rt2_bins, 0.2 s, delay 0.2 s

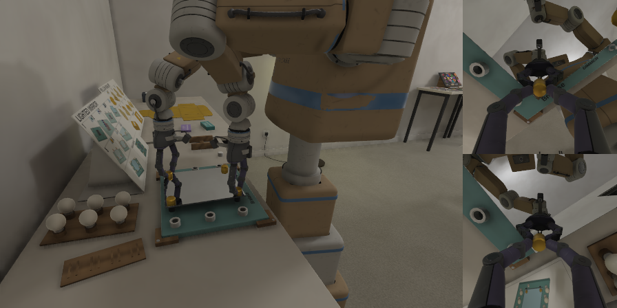R 438 -38 63, 0 -1 -100, 45 89 0, 19, tips 0 -19 146, 0 16 146. L 225 81 63, 0 0 -100, -51 -86 1, 18, tips 0 17 145, 0 -17 146. Base. Camera 309 679 425, -10 -91 -39, -99 10 1

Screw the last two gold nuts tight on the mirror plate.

0 128 128 128 128 128 92 255 128 128 129 128 128 129 128 128 128 127 128 92 255 128 128 128 128 128 128 128 128 128
